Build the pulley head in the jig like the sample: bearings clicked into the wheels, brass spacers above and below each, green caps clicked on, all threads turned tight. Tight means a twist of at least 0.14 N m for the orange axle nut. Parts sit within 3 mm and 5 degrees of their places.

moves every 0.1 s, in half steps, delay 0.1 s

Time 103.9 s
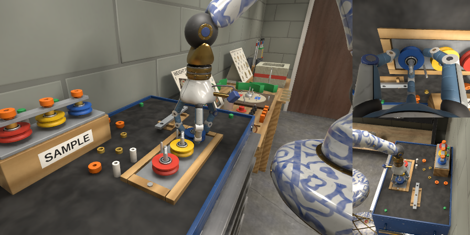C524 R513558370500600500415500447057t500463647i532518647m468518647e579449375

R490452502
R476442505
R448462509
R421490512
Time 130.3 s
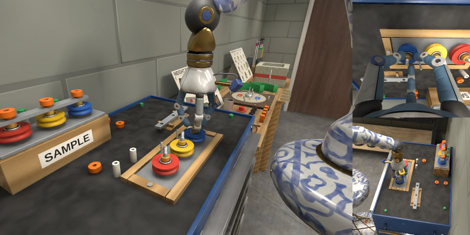C524 R512550367500600500414500449027t500477647i515509646m479512646e582447372

R450464476499488498500m501499500e470516516
R425494464500480500500e435536533
R412512458500478500500
R413516456500478500500
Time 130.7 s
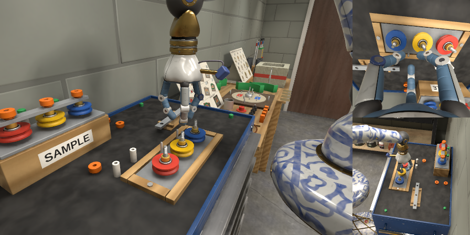C524 R500544362500600500420500440030t500477647i519511647m480511646e577449374

R413518456500476500500
R414520460501476502500
R425518464501480502500
R440514471501484502500
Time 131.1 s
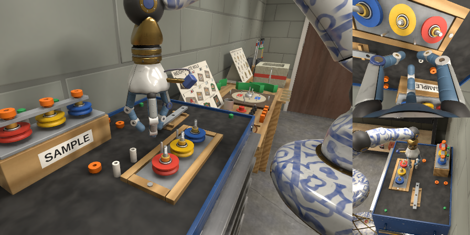C524 R483548353501600500431501428030t500477647i519511647m480511646e559460376

R458510479501490502500
R474506486499494503500
R486502492499496503500
R493500498
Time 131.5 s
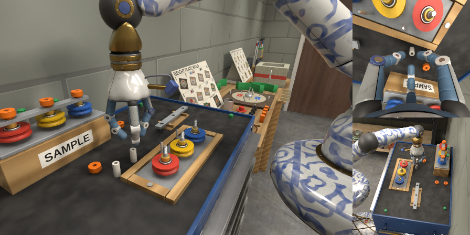C524 R475550349501600500436501424030t500477647i519511647m480511646e550467374

hold
hold
hold
R500508500t500501500i499500500m502499500
R499516498t500505498i494496497m505497498
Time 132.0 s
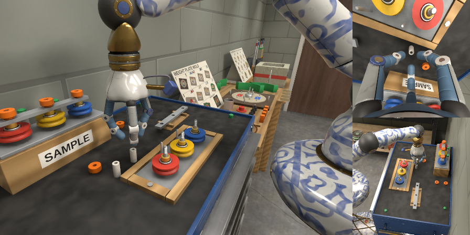C524 R474550349500600500436500423030t500477647i519511647m480511646e549468374

R500522500t500501500i499500500m501500500
R500522500
R500520500m499501501
R499520498
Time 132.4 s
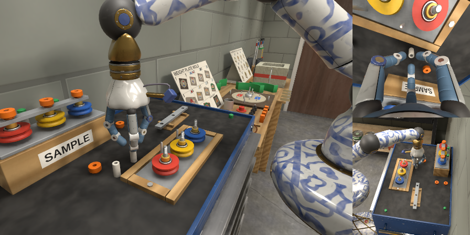C524 R474554349500600500436500423026t500479646i518511646m482511646e548469374

R502520499i501500500
R502520499
R500514500
R500508500
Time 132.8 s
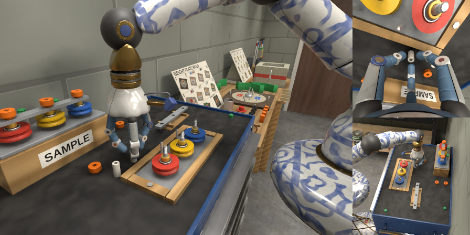C524 R474559349500600500436500423027t500478647i519511647m482511646e547470374

hold
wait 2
Rt500505500i496498500m504498500
hold
Rt500505500i496497500m504498500
